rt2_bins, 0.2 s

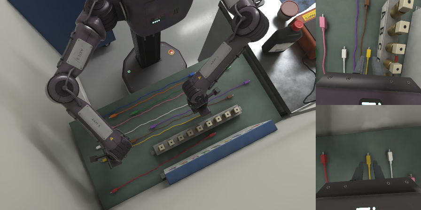R 510 -485 41, 0 -42 -91, -100 1 0, 26. L 509 28 58, 18 22 -96, 98 0 19, 21. Base. Camera 602 -259 1143, -19 9 -98, 44 90 0

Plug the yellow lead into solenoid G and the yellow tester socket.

0 128 122 113 128 128 128 195 130 131 117 128 127 126 207 128 128 128
